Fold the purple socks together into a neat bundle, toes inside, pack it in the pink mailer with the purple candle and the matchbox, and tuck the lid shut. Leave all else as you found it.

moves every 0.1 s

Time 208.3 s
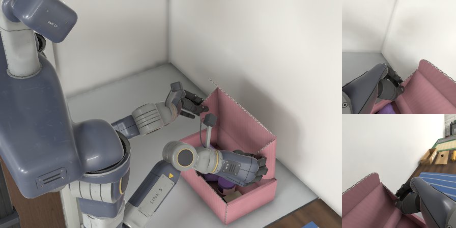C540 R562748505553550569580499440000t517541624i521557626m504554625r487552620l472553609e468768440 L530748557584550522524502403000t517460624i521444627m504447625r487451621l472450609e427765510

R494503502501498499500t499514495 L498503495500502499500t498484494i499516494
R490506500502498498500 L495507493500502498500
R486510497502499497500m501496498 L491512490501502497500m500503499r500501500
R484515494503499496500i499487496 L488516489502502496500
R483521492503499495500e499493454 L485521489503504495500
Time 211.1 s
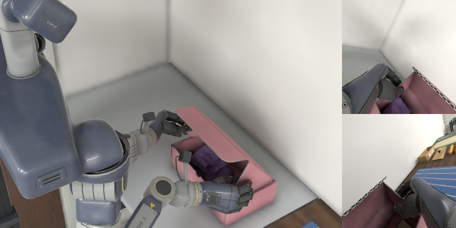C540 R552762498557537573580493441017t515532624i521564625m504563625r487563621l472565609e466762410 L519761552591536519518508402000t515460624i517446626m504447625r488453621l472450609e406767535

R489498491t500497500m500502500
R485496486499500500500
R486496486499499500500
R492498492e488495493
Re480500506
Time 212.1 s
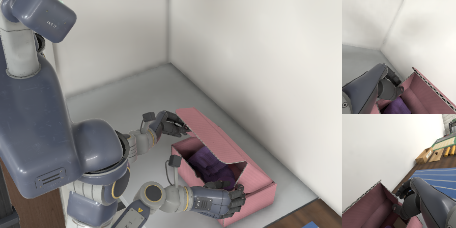C540 R546761493557537573581492441021t515529624i521565625m504565625r487566621l472568609e453759408 L519761552591536519518508402000t515460624i517446625m504447625r488453621l472450609e406767535

Re483500511
Re483500512
Re483499512
Re484499513
Re484498513
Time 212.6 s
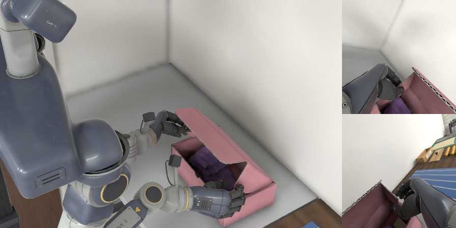C540 R546761493557537573581492441021t515529624i521565625m504565625r487566621l472568609e444759415 L519761552591536519518507402000t515460624i517446625m504447625r488453621l472450609e406767535

Re484498514
Re484498515
Re484497516
Re484496516
R499499499t500498500i500502500m500502500r500502500l500502500e485496517
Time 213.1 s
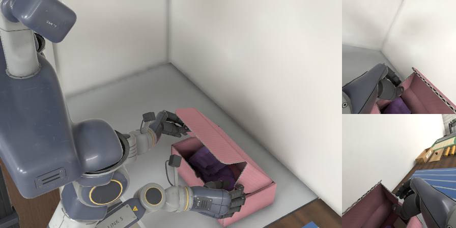C540 R546761493557538573581492441021t515529624i521565625m504565625r487566621l472568609e436757423 L519761552591536519518507402000t515460624i517446625m504447625r488453621l472450609e406767535

R498496489498498500500t500489500i500511500m500510500r500511500l500511500e485493507
R496491476495496500500t500481500i500519500m500517500r500519500l500518500e488490489
R500487470491493500500t500476500i500524500m500522501r500524500l500520499
R508483471489491499500t500479500i500520500m500521500r500520500l501516498
R514480476488489499500i500512500m500514500
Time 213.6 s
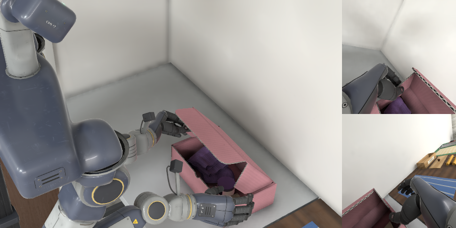C540 R547756482550546573586485451071t515504625i521591625m504589626r487592622l472591608e434755416 L519761552591536519518507402000t515460624i517446625m504447625r488453621l472450609e406767535

R515478484487488500500l500504498
R515475492486488500500l500503499
R514473499485488500500
R513474503486489499500
R511477504488490499500
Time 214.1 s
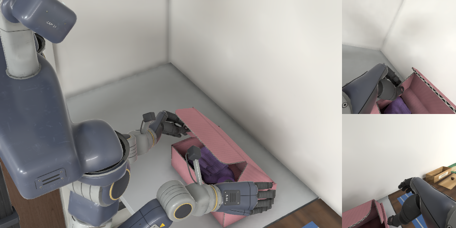C540 R554743478534564569594476476083t515498624i521596625m504596625r487596622l472597606e456764419 L519761552591536519518507402000t515460624i517446625m504447625r488453621l472450609e406767535

R510479504488490500500
R509480504488490501500
R509480505488490500500e549493577
R508479506488490500500e552484561
R506478508487489500500 Lt502485495i503515495m500502499
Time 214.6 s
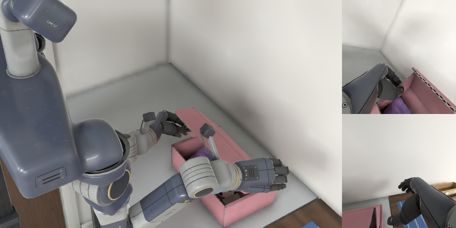C540 R559733480521578559596474500083t515498624i521596625m504596625r487596622l473597606e481764458 L519761552591536519518507402000t515461624i517447625m504447625r488453621l472450609e406767535

R502478512486488500500
R498481518485487500500 Li501514495
R493484522485487499500 Lt498483494i498511495
R489486524486488499500
R489488523488489500500e512482520
